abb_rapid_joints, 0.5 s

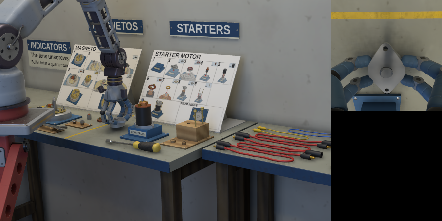R joints 21 56 97 0 27 8, 730 -205 27, 0 0 -100, 88 -48 0, 46, tips 18 -31 135, 18 30 131, -18 30 131, -18 -30 132. Torso joints 555. Base. Camera -1269 -725 573, 96 16 -24, 15 -99 -4
MoveAbsJ [20.7,56.5,96.9,-0.1,26.7,7.9], vmax, fine, tool0;
g_MoveTo 45.5;
Set_thumb [18.2,-31.2,134.9];
Set_index [18.4,30.3,131.4];
Set_middle [-18.4,29.6,131.2];
Set_ring [-18.4,-30.3,131.8];
Set_torso [554.9];
Set_base [0.0,0.0,0.0];

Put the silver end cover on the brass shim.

MoveAbsJ [25.6,43.7,102.2,-0.1,33.9,3.5], vmax, fine, tool0;
g_MoveTo 30.7;
Set_thumb [18.1,-15.2,129.3];
Set_index [18.4,7.9,121.5];
Set_middle [-18.4,7.2,121.4];
Set_ring [-18.4,-7.6,122.4];
Set_base [-0.1,-0.1,0.0];
